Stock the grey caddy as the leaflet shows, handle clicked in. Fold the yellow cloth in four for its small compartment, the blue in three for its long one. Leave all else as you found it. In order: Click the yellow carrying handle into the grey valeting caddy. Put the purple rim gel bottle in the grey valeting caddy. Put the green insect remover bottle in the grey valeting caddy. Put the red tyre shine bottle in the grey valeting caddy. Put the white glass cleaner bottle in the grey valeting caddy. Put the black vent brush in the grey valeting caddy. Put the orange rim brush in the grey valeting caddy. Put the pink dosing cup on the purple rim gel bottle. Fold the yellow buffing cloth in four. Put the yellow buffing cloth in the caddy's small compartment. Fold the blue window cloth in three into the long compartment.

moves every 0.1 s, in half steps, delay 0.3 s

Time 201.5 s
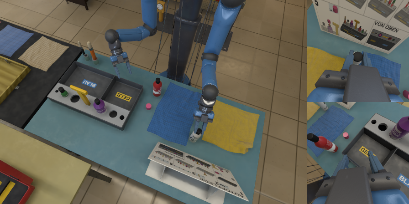C563 R467732413529575441410499456062e501719501 L566738326486574435402500522027e592718439

R583498511498478499500
R569498509500482497500
R552498508501486498500
R534498503500492500500
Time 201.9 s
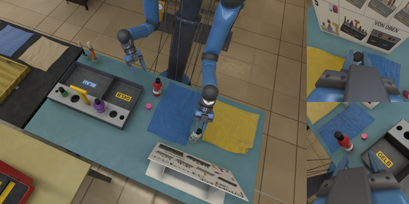C563 R492731417540575448421499438062e505717512 L566738326486574435402500522027e592718439

R520498501498496499500
hold
hold
hold
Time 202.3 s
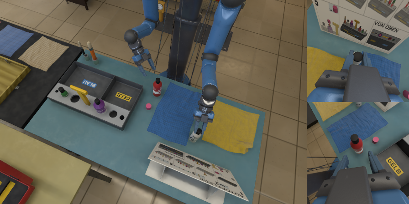C563 R502730418545575452427500432062e504716516 L566738326486574435402500522027e592718439

hold
hold
R508504491
R516510479
R526514467
